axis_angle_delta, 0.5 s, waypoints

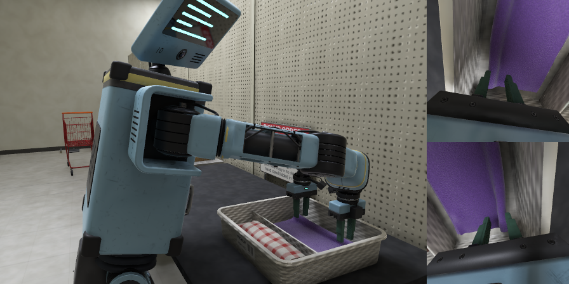R 580 -203 859, -1 0 -100, 100 3 -1, 32. L 574 9 861, -1 -1 -100, -100 -3 1, 32. Base. Camera -162 -885 1319, 38 91 -16, 92 -39 -1

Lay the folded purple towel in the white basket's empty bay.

right position: -1.5 -0.1 7.0; rotation: 0.36 0.53 -0.77 0.3; gripper: 4.3
left position: -1.6 0.0 7.0; rotation: 0.10 -0.20 -0.98 0.5; gripper: 4.3
base: 0.0 0.0 0.0
